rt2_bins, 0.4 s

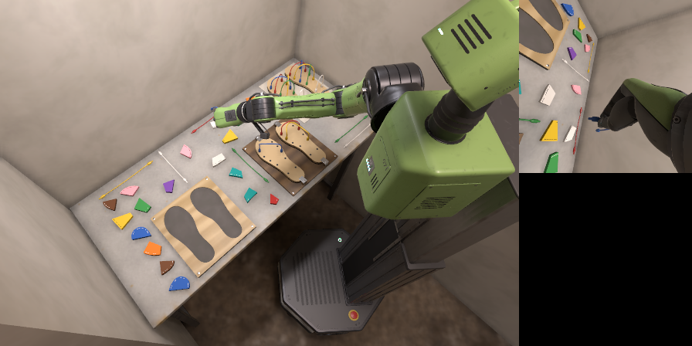R 465 -395 214, 13 -63 -77, 98 19 1, 0, tips 15 38 126, 16 52 126, 6 44 67, -10 41 60. Base. Camera 392 323 1105, -3 -49 -87, -100 5 1

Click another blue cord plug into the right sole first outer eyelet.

0 128 128 128 128 128 128 255 128 128 128 128 128 128 128 128 128 128 128 128 128 128 128
